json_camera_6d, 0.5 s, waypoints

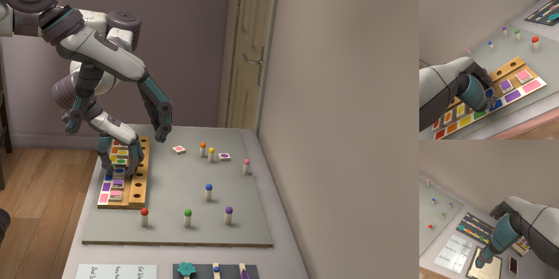R -153 -23 774, -7 90 44, 99 3 10, 119, tips 21 -14 152, 30 130 154, 6 130 155. L -251 84 1310, -6 90 44, -100 -2 -8, 26, tips 21 -33 153, 34 -80 154, 9 -80 153. Base. Camera 722, 8 -89 -44
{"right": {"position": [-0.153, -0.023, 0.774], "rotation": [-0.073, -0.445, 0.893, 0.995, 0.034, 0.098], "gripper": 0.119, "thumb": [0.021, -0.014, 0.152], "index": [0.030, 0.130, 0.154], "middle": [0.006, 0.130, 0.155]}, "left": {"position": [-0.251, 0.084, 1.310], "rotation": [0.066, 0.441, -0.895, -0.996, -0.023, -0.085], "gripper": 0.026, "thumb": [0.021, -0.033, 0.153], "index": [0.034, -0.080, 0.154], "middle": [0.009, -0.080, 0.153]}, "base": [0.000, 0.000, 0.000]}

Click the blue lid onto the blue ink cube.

{"right": {"position": [-0.151, -0.022, 0.774], "rotation": [-0.073, -0.445, 0.893, 0.994, 0.036, 0.099], "gripper": 0.119, "thumb": [0.021, -0.014, 0.152], "index": [0.030, 0.130, 0.154], "middle": [0.006, 0.130, 0.155]}, "left": {"position": [-0.251, 0.090, 1.315], "rotation": [0.066, 0.444, -0.893, -0.996, -0.028, -0.087], "gripper": 0.011, "thumb": [0.024, -0.060, 0.145], "index": [0.033, -0.067, 0.150], "middle": [0.009, -0.069, 0.149]}, "base": [0.000, 0.000, 0.000]}
